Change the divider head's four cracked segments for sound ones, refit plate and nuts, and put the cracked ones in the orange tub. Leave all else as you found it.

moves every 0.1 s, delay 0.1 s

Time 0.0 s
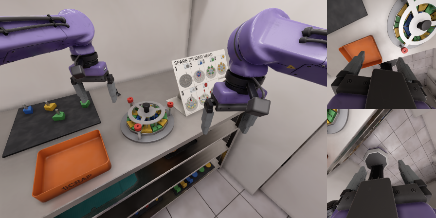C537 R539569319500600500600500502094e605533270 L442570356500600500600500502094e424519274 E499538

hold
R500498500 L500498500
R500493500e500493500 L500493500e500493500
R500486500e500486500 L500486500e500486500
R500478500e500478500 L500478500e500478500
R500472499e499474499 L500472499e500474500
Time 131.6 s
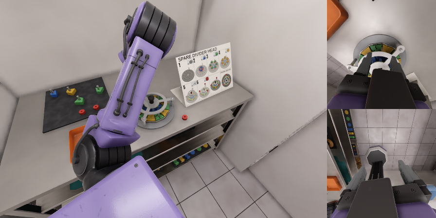C548 R591566253500600500561500421094e591530171 L466630396499600500534500594055e495529332 E552548

L553489486500501499500
L539491489
L522495494
L510498497499501500500
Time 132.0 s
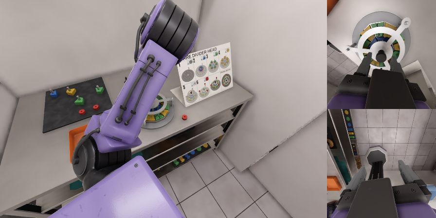C548 R591566253500600500561500421094e591530171 L481626392500600501534500594055e501527324 E552548

hold
hold
hold
hold
L499507500
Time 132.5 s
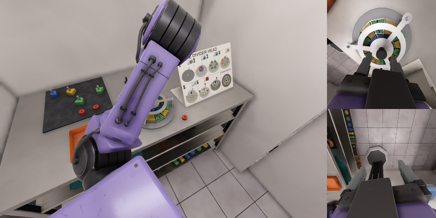C548 R591566253500600500561500421094e591530171 L482626392499600500535500594055e502527323 E552548

L499515501500500500497
L499524501
L500527501
L500522500
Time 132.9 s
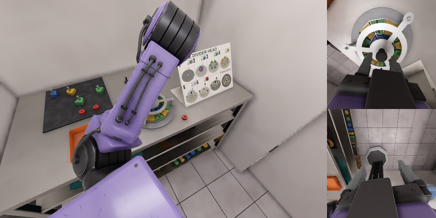C548 R591566253500600500561500421094e591530171 L482631392500600499535501594052e502530327 E552548

L500513500
L500505500
hold
hold
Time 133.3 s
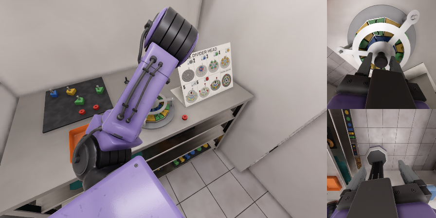C548 R591566253500600500561500421094e591530171 L482636392500600500535501594052e502531328 E552548

L500500500500500500460
L500500500500500500460
L500500500500500500460
L500500500500500500490
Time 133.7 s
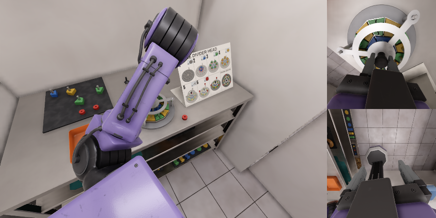C548 R591566253500600500561500421094e591530171 L482636392500600500535501594035e502531328 E552548

L500500499500500500490
L500498499500500500490
L500496499
L500492500
L500487500
L500483500
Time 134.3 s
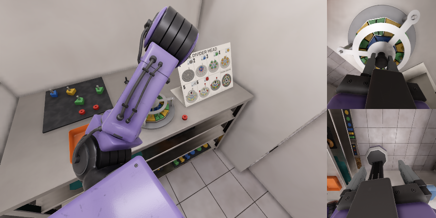C548 R591566253500600500561500421094e591530170 L482634392499600499535501594035e502530327 E552548

L500481500e501494492
L500485500e501496494
Le502498496
hold
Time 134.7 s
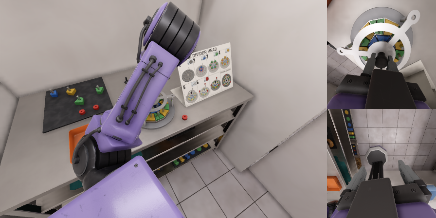C548 R591566253500600500561500421094e591530171 L482630392499600500535501594035e502529325 E552548

hold
hold
L499489500
L496479502
L485469512500499499500
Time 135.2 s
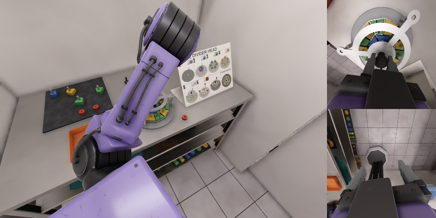C548 R591566253500600500561500421094e591530170 L482628392499600499535501594035e502528324 E552548

L471466522
L457473533500498500500
L449484540500497500500e470509532
L445494543e467517538
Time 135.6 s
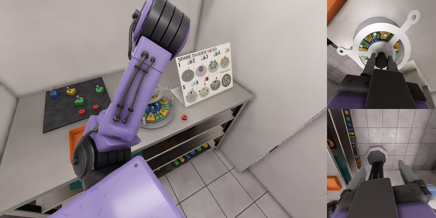C548 R591566253500600500561500421094e591530171 L472618400500600499534501594035e493527331 E552548

L444498544501497500500
L444499543
L443500543501497501500
L445509541
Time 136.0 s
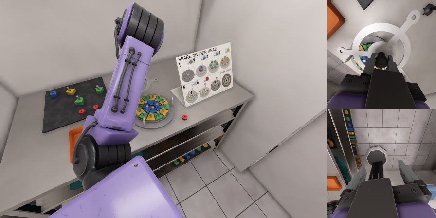C548 R591566253500600500561500421094e591530170 L454617415500600499531501595035e480534343 E552548

L450522539501498501500
L460540532501498500500
L470553524
L481562515e481548519
